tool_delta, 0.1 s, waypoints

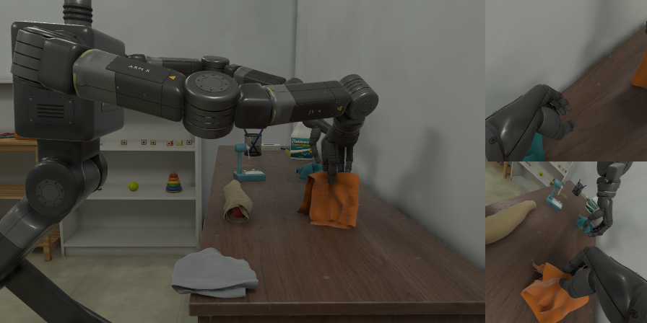R 211 207 911, 0 100 1, -2 -1 100, 0, tips 14 38 123, 21 52 126, 4 52 125, -12 47 122, -27 49 109. L 244 204 1142, -1 100 -5, -100 0 7, 18, tips 15 -30 124, 21 -64 125, 4 -64 125, -12 -64 121, -28 -65 109. Base. Camera 1108, 0 18 98, 100 -1 0

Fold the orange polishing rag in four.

R500500478500500500500t503517493i499487495m500496498r499501500l500501500 L501500501500500500501t500501500i500500500m500500500r500501500l500500500 B500500500
